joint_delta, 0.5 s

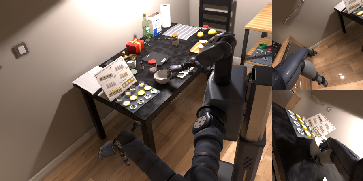R joints -17 37 37 98 82 -53 -54, 458 -520 796, 45 1 -89, 85 30 43, 0, tips 15 40 124, 21 57 125, 4 50 125, -12 48 121, -28 51 109. L joints 47 99 -31 121 93 -65 19, 431 399 1028, 0 0 -100, -99 17 0, 96, tips 15 12 123, 21 -106 124, 4 -106 125, -13 -107 122, -28 -104 102. Torso joints 620. Base. Camera -2 895 1875, 38 -69 -61, -92 -37 -15

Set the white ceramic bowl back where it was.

R501486505495513507482501t497522490i499485494m500497498r500497499l501497499 L500501500500500501500500 B500500500
